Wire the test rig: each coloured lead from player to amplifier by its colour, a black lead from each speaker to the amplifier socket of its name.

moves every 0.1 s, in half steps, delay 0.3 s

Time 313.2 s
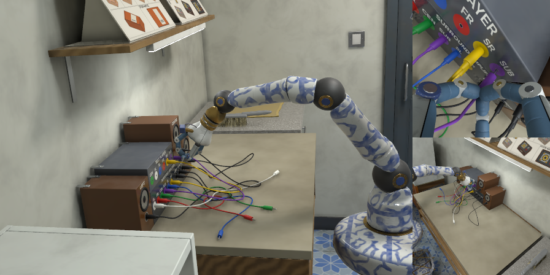C518 R470642630437577512492478597001t500490632i505503630m493506633e585588591

Rt500510493
Ri491495493
Rt500513491i488494490m517488485
R498502499t500520484i480489480m524484473
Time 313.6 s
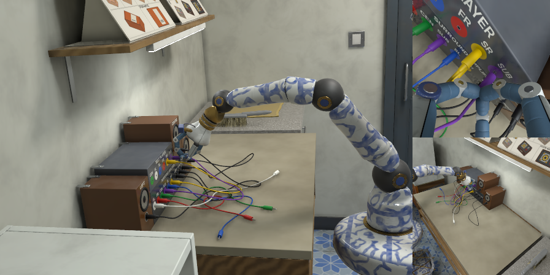C518 R470642630437577512492478597001t500490633i505503630m493506634e584589591

R494502500t500524478i476486471m528482463
R489502501i475486471m529481463
R486502504m529481462
R484504505t500524478
R479504506
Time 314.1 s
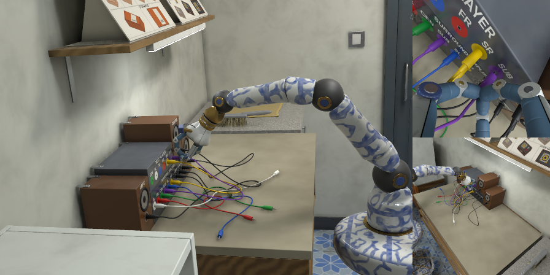C518 R469642630437577512492478597000t500491633i505503630m493507634e584589591

R477506505
R479506506
hold
R482506504
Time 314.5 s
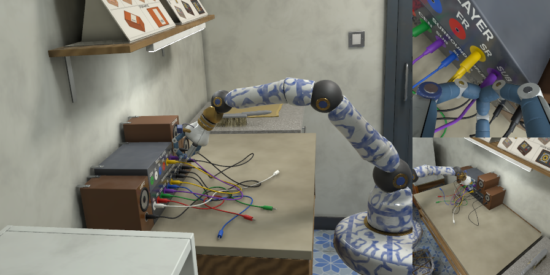C518 R468642630437577512492478597000t500491632i504503629m493507634e582590591

R489504503
R495502503
R499500502
R502500501
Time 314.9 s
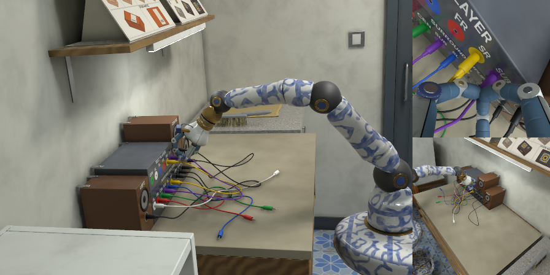C518 R468642630437577512492478597000t500491632i504503629m493507634e581591591

R502500501
Rt500523480i477486474m528481464
Rt500520483i480488479m525482470
Rt500518485i482489482m524483474
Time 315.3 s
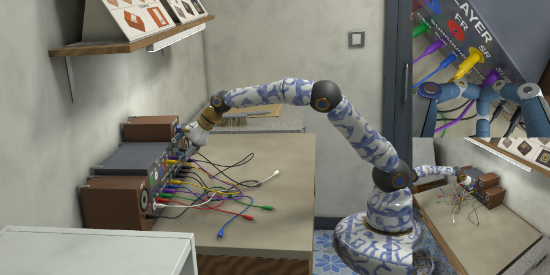C518 R468642630437577512492478597000t500491633i504503630m493507634e582590591

Rm523483474
Rt500512490i489493489m516487482
Rt500499497i502500498m502496493
Rt500490500i512506502m491502497
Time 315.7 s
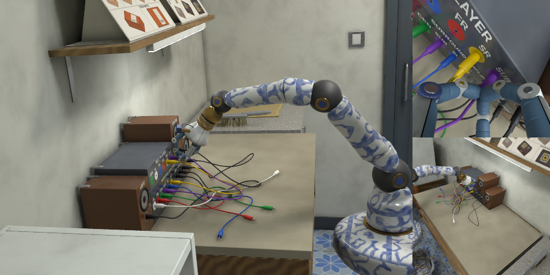C518 R468642630437577513492478597000t500491633i504503630m493507634e583590591

Rt500489501i513507503m490503499
Rt500490501m490504501
Rt500493500i506504502
hold
Rt500495501m499500500
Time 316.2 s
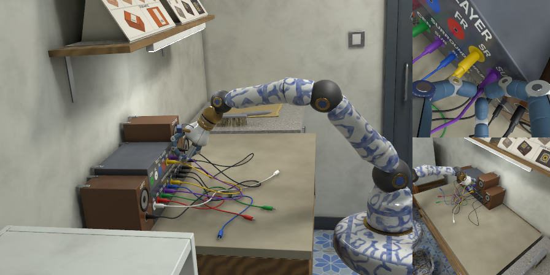C518 R468642630437577513492478597016t500483632i514507631m486508632e583590591

R503500497
R508498496t500496502
R513494494t500496502
R519490494t500497502
R523480493
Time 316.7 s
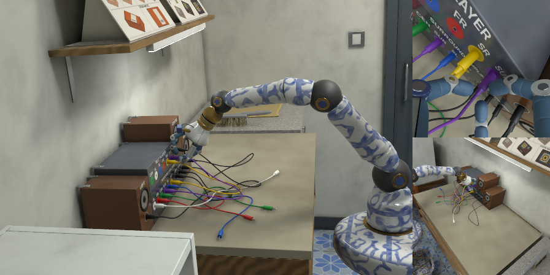C518 R468642630437577513492478597024t500480631i517510632m482510632e583590591

R527470494t500500501
R525468494t500503499
R520472496
R511484497
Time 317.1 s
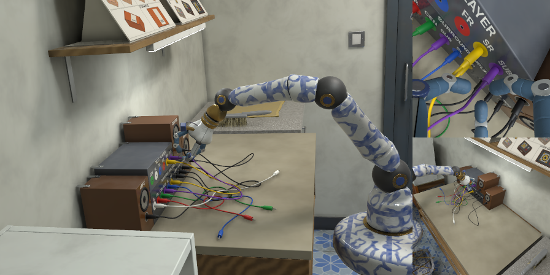C518 R472640629437577512492478597027t500477633i518510632m482510632e587587590

hold
Rt500501500
hold
R503498499
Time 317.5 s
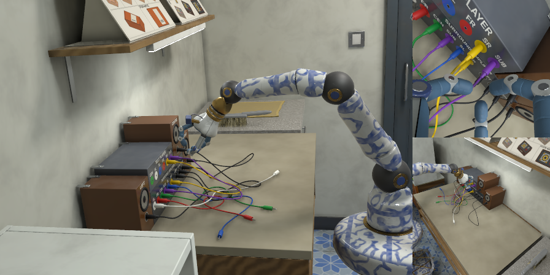C518 R476634628437577513492478597025t500479633i518510632m482510632e591584590

R510498489500496500500
R521500475500490500500
R532506466501472498500
R539516460501452496500
R538522462501442496500
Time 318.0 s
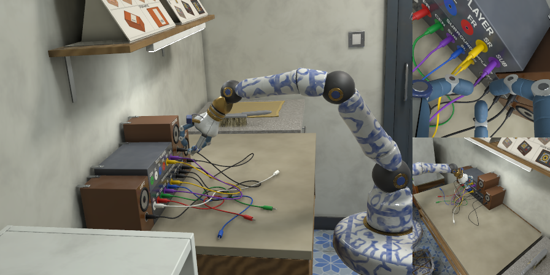C518 R477634627437577512491478597024t500480633i518510632m482510632e592583590

R534524463503436497500e509496524
R530524466503434497500
R527522469501436496500
R527522471501436496500
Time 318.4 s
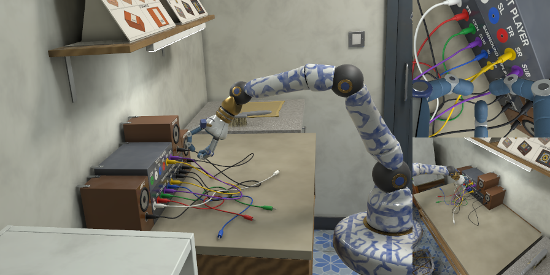C518 R485637619437578494463477590024t500480633i518510632m482510632e599580594

R527522469503434497500
R525522470503434499500
R524522472503434499500
R522522472503434499500
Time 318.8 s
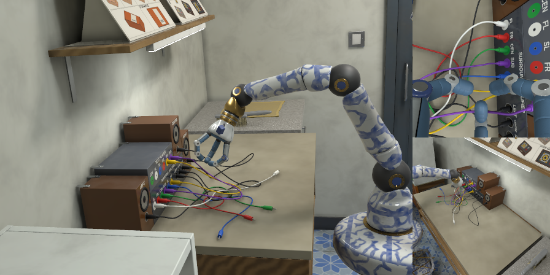C518 R491642611448579468425476562024t500480633i518510632m482510632e597581598

R523520470502436501500
R523520470504436501500
R523520468504434501500
R523522468502436501500
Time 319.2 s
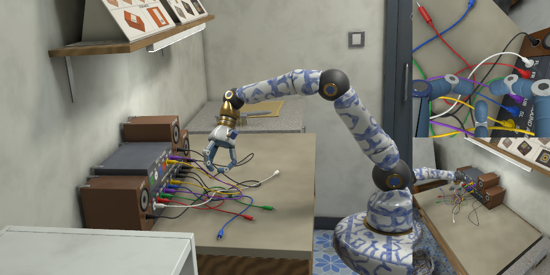C518 R497647604469581450405475519024t500480633i518510632m482510632e590585603

R526522466502436501500
R527522465504436501500
R527524463503436503500e468524483
R530528461501436503500
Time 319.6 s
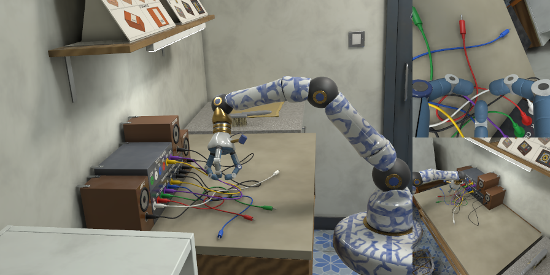C518 R503651597494582443407474473024t500480633i518510632m482510632e583591605

R530532460501438503500
R528534461501446503500
R527534465501460503500
R523528474502478501500
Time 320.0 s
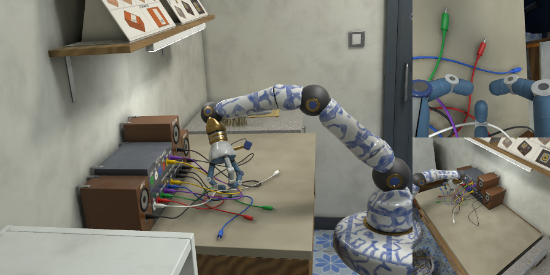C518 R510657589519583448431473433024t500480633i518510632m482510632e576596603

R516520482500492500500
R509510492
hold
hold
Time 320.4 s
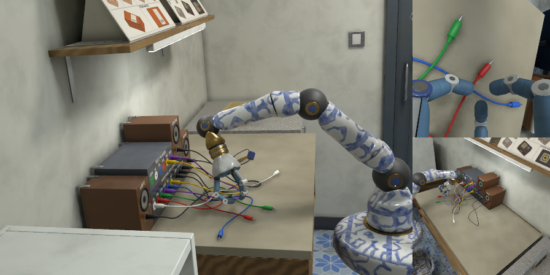C518 R516664582533584456455473415024t500480633i518510632m482510632e574597599

hold
hold
R503506492
R507514485
R509522480
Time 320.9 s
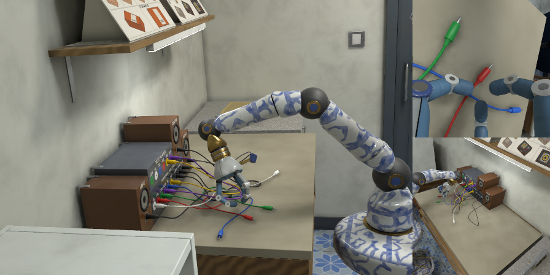C518 R517665581533584456456473415024t500480633i518510632m482510632e575596598

R509528480
R506528487
R504526495
R503522499
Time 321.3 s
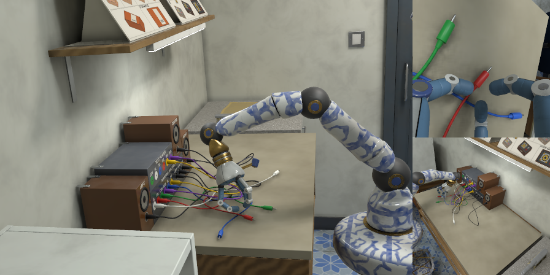C518 R518669578533584456455473415024t500480633i518510632m482510632e575596597

R501516498
R500508500
hold
Rm499499501
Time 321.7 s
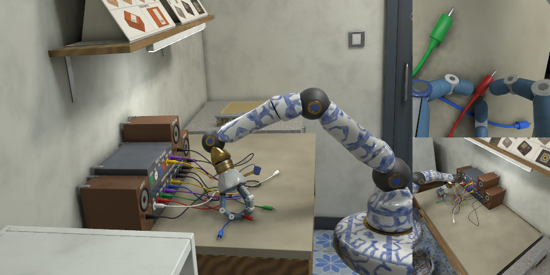C518 R519674577533584456456472415024t500480633i518510632m483510632e575596597

hold
Rt500502500i498499500m501498501
Rt500504500i496498500m503497501
Rt500504500
Rt500504500i496498500m503497500
Rt500504500i496498500m504496500
R503506499501500498500i496497500
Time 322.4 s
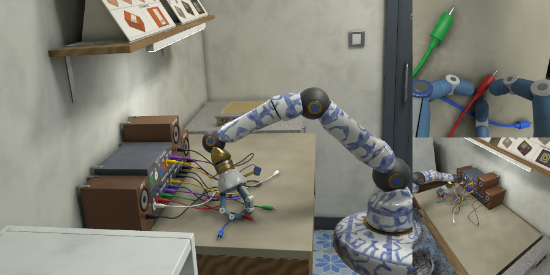C518 R518674577532584456456473415021t500482632i516509633m484510632e575596597

Rt500504500i500499500m503496500
Rt500499500m504496500
Rt500499500
R503504499m504496500
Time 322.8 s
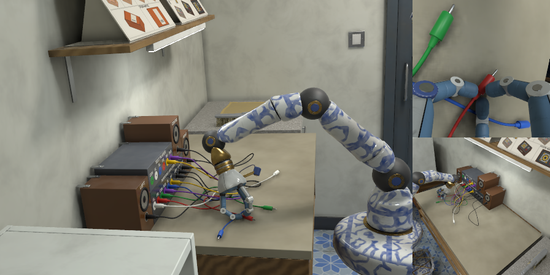C518 R518674577532584456456472415012t500487632i513508633m488509633e575596597

Ri500500501m501497500
Rt500502499i497499499m502497498
Rt500504498i495498497m504496496
hold
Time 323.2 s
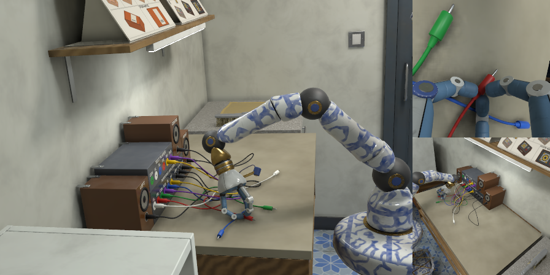C518 R518674577532584456456473415010t500486632i513507632m492507633e575596597

hold
hold
R502492501i498499500
R502482501t500503499i498499500m504496497
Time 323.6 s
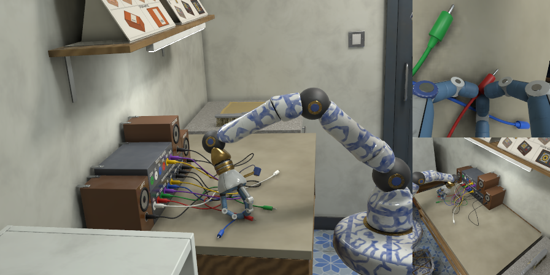C518 R518674577532584456456473415007t500487632i511506630m493506632e575596597

R500472500t500504498i497499499m505495496
R498466499t500505498i497498499
R500462500m506494495
R500460500t500504498m505495496
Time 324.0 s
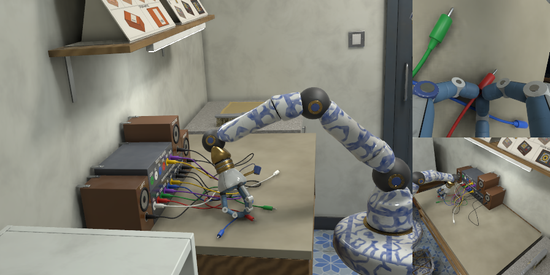C518 R519673577532584456455473415005t500488632i509505630m493506632e576596597

R500462500
R500466500t500504498
R500478500
hold
